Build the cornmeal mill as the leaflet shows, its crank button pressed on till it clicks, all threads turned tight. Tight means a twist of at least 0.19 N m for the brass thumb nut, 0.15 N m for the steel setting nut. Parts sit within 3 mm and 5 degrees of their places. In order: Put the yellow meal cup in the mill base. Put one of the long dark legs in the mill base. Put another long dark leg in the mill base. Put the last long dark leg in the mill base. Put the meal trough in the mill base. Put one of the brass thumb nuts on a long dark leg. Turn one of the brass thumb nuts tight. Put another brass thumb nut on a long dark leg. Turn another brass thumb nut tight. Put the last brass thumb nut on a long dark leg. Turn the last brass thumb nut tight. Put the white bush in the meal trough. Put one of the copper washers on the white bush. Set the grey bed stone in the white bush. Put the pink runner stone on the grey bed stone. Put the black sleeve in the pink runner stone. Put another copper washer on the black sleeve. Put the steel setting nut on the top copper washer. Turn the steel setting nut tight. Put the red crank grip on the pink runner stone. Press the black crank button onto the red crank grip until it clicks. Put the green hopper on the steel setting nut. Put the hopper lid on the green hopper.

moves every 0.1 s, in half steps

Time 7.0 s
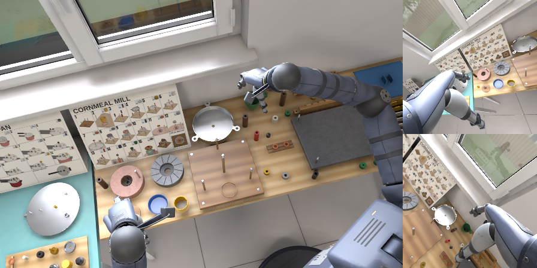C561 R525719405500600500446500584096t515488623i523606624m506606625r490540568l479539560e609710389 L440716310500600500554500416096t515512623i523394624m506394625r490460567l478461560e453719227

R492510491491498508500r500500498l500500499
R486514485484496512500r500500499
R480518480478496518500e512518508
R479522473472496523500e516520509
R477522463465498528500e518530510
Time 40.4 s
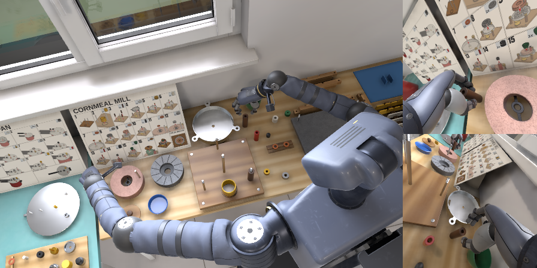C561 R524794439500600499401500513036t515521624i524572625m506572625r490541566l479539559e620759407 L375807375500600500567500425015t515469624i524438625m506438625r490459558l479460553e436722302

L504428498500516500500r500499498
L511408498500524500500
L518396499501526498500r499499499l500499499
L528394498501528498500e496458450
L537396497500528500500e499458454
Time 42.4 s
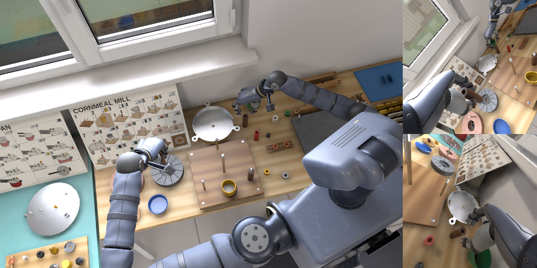C561 R524794439500600499401500513036t515521624i524572625m506572625r490541566l479539559e620758406 L451746367500600502473502404015t515468624i524439625m506439625r490457556l478458551e438704265

L599546490501528498500
L592558493501528498500
L582572493501528498500
Re500502500 L566586494500528500500e492506529
L548592495500526500500
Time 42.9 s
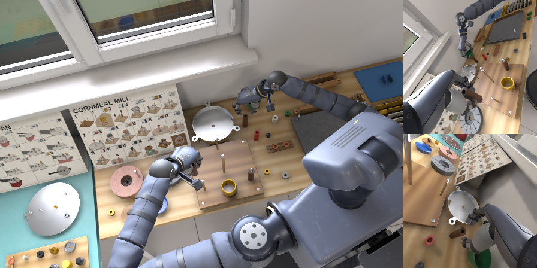C561 R525794439500600500401500513036t515521624i524572625m506572625r490541566l479539559e620759406 L475764365501600502449502414015t515468624i524439625m506439625r490457556l478458551e437706269

L528578498501522498500
L514560498501516498500
L504530498
L501508498500502500500
hold
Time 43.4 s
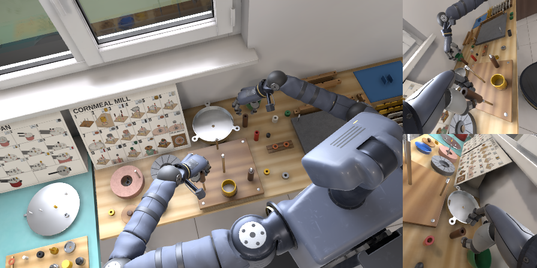C561 R524794439500600500401500513036t515521624i524572625m506572625r490541566l479539559e620759406 L479777364502600502439503421015t515468624i524439625m506439625r490457556l478458551e435709274

hold
hold
hold
L499506502498500499500
L499510502497500498500
L499518502
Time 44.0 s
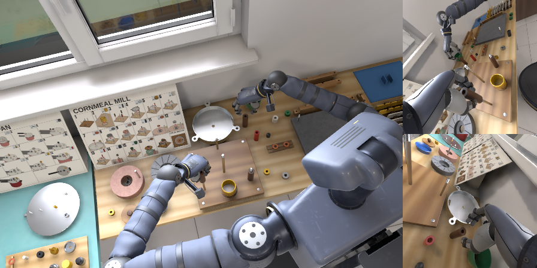C561 R524794439500600500401500513036t515521624i524572625m506572625r490541566l479539559e620759406 L479778365503600501439502421015t515468624i524439625m506439625r490457556l478458551e435709275

L499526502498500499500
L500542500
L500558500
L500568500
L500572500e497516528
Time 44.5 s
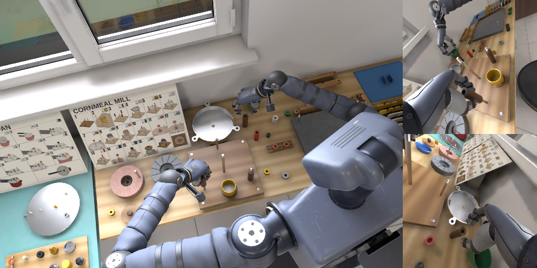C561 R524794439500600500401500513036t515521624i524572625m506572625r490541566l479539559e620759406 L479792365503600500439502421015t515468624i524439625m506439625r490457556l478458551e435713279

L500570500
L500562500
L500544500
L500522500
L500508500
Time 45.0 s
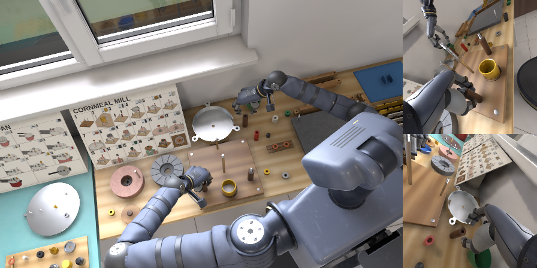C561 R524794439500600500401500513036t515521624i524572625m506572625r490541566l479539559e620759406 L479805365503600500439502421015t515469624i524439625m506439625r490457556l478458551e434717284

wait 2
L500504500t502483495i498509497m500507498
Lt501494498i499503499m500502499
Lt500501500i500499500m500499500
Lt500502500i500498500m500498500
Lt500503500i500497500m500497500
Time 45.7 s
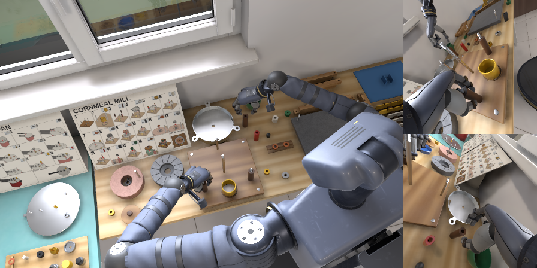C561 R525794439500600500401500513036t515521624i524572625m506572625r490541566l479539559e620759406 L479806365503600501439502421019t515471624i524437625m506437625r490457556l478458551e434717285

Lt500504500i500496500m500496500
Lt500507500i500493500m500493500r500501502l500501504
Lt500505500r500502506l500501503
Lr500500505l501502506
Lm500498500r500500502l501500503
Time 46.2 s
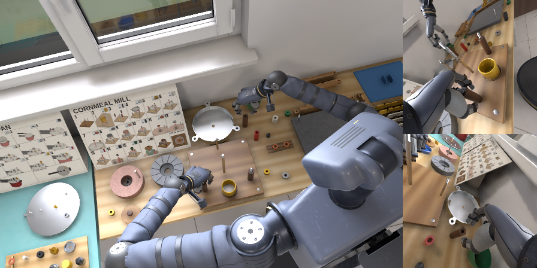C561 R525794439500600500401500513036t515521624i524572625m506572625r490541566l479539559e620759406 L479806365503600500439502421033t515477624i524429625m506430625r490459561l478460555e434717285

L500498500i499499500r500500502l500500503
L500490500r500500502l500500502
L500480500r500500502
L500466500r500500502
L501454498l501500501
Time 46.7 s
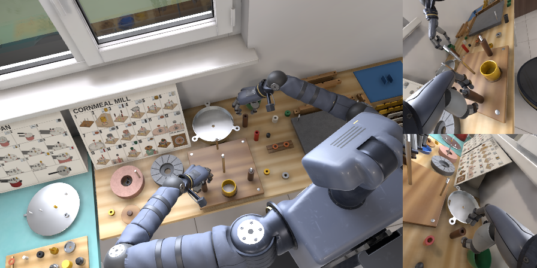C561 R524794439500600500401500513036t515521624i524572625m506572625r490541566l479539559e620759406 L479802365503600501439502421034t515478624i523428625m506428625r490459564l478460559e434715283

L500442500
L502436501r500501501l501501501
L500444500
L500460500r500501501
L500480500
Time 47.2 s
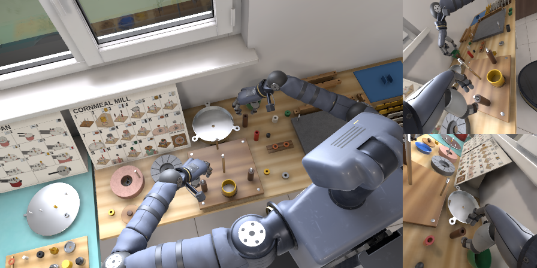C561 R525794439500600500401500513036t515521624i524572625m506572625r490541566l479539559e620759406 L479787365503600501439502421035t515478624i523428625m506428625r490460566l479461560e435711278

hold
hold
R500512500
R499524502
R497540500
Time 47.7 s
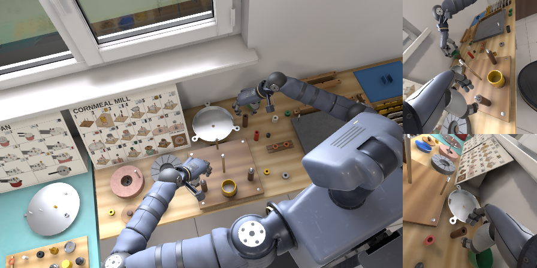C561 R524796439500600500401500513036t515521624i524572625m506572625r490541566l479539559e620759406 L479786365503600500439502421035t515478624i523428625m506428625r490460566l479461560e435711277

R498550499
R500556500 L500498500
R500550500
R501536498
R501522498
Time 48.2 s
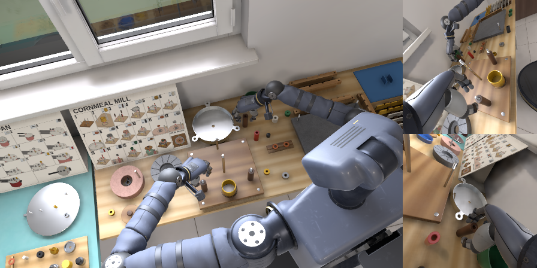C561 R524809439500600499401500513036t515521624i524572625m506572625r490541566l479539559e619763403 L479786365503600500439502421035t515478624i523428625m506428625r490460566l479461560e435711277

R500510500
hold
hold
Rt500503500i500496500m500496500
Rt500511500i500489500m500488500
Ri500489500
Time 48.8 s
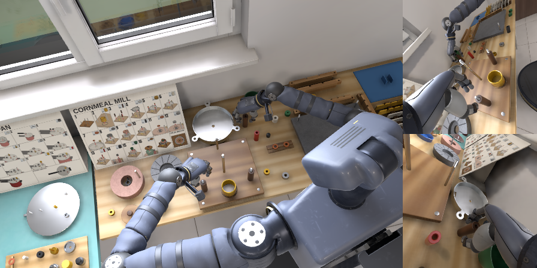C561 R524811439500600500401500513027t515525624i524567625m506568625r490541566l479539559e619763402 L479786365503600500439502421035t515478624i523428625m506428625r490460566l479461560e435711277

Rt500501500i500499500m500499500
Rt500507498i499497499m500497498r500500499l500500499
Rt501516495i499493497m500493496r500500497l500500497
Rt502521493i499489497m499489496
Rr500500497l501500497
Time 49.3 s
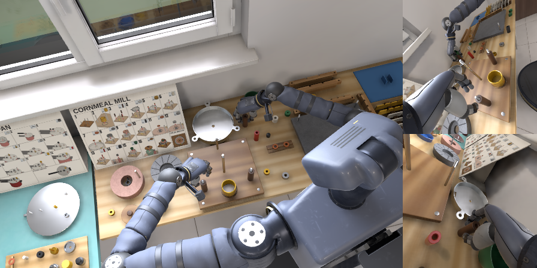C561 R524811439500600500401500513016t515532623i524562625m506562624r490541563l479539557e619763402 L479786365503600500439502421035t515478624i523428625m506428625r490460566l479461560e435711277

Ri498490497r500500497
Rl501501498
Rr500500497l500500498
R500496500l500500498
R500486500r500501497l500500498
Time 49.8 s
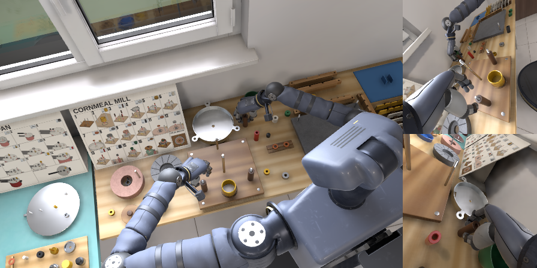C561 R524810439500600499401500513015t516532623i524562625m505562625r490540559l479540554e619763402 L479786365503600500439502421035t515478624i523428625m506428625r490460566l479461560e435711277

R500472500
R498454499502498501500
R497434498502496501500i498490496r499501499l500501499
R491418491500494500500
R485408484500492500500
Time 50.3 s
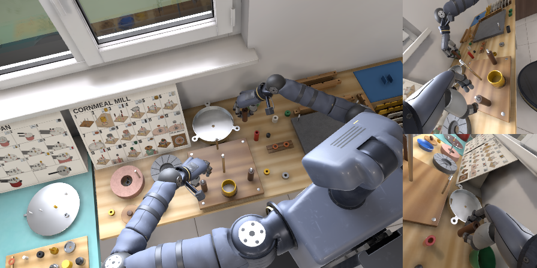C561 R523796438499600500401499510015t516532623i523562625m505562625r490542557l478541552e619760406 L479786365503600500439502421035t515478624i523428625m506428625r490460566l479461560e435711277

R473408476499492502500t501519494r500501499l500501499
R465414467499494502500
R456428455500494500500
R446442446500492500500
R436458438499492502500
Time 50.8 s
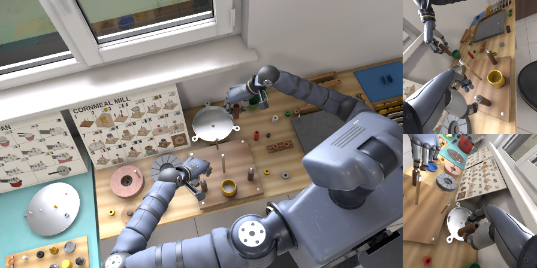C561 R512775428498600500400498504015t515532624i523562625m505562625r490543556l478542551e609754410 L479786365503600500439502421035t515478624i523428625m506428625r490460566l479461560e435711277

R431476435499492502500
R431498432499492502500
R435514436500494500500
R452526450502494501500
R471530472500496503500
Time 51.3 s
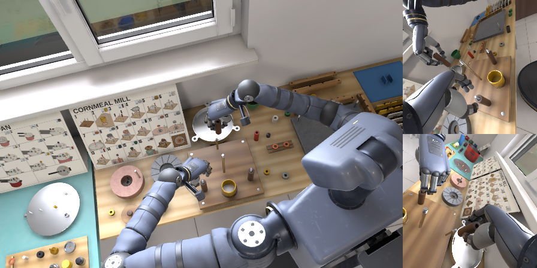C561 R495775411498600500400498497015t515532624i523562625m505562625r490543556l478542551e594754406 L478786365503600500439502421035t515478624i523428625m506428625r490460566l479461560e435711277

R488520489
R498506496
Rt500519493i499490497m501491496
R500500500
R500502500
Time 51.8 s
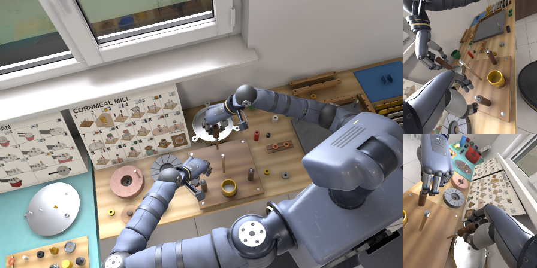C561 R493777409497600500400497496015t515532624i524562625m506562625r490543556l478542551e594756405 L479786365503600500439502421035t515478624i523428625m506428625r490460566l479461560e435711277

R500506500500500497500
R501510498498500496500
R501516498
R500526500500500497500
R500542500
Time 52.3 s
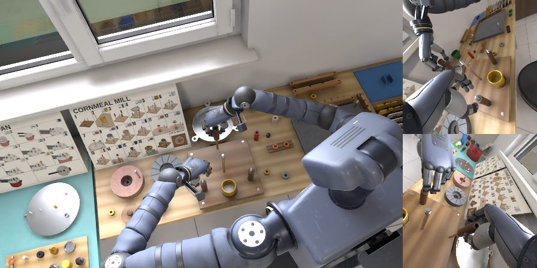C561 R494781409499600499400499496015t514532623i524562625m507562625r490543556l478542551e593756404 L479786365503600500439502421035t515478624i523428625m506428625r490460566l479461560e435711277

R500556500
R500568500
R502574501
R501572498
R501564498
